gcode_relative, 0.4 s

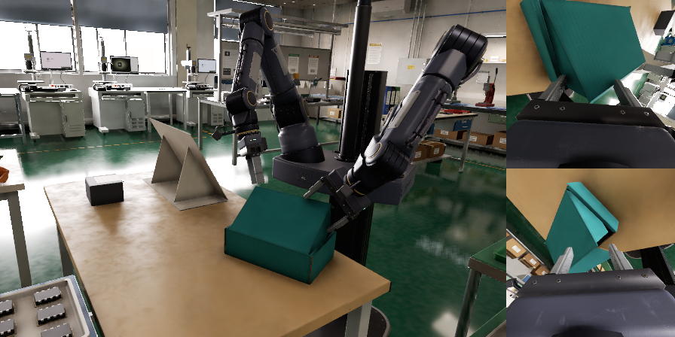R 450 -97 983, 11 36 -93, -68 -65 -33, 68. L 453 99 939, -11 -67 -74, -11 -73 68, 92. Base. Camera 1269 408 1290, -81 -52 -28, -55 84 4

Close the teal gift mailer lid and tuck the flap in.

T1 G91 G1 X-3.2 Y18.7 Z-5.9 A-6.2 B3.9 C-14.3 S68.4
T2 G91 G1 X0.2 Y0.4 Z-0.3 A0.0 B0.0 C0.0 S91.5
